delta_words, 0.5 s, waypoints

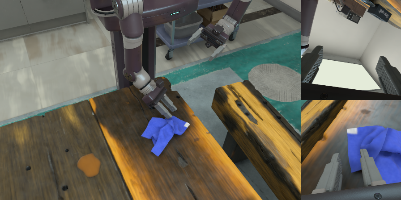R 83 830 735, 66 65 -37, -49 0 -87, 34. L 194 608 860, -64 7 -77, 75 27 -60, 94. Camera 865, 0 72 70, 100 0 0

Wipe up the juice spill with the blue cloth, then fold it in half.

R left 1 down 14 L left 1 tipaway 0
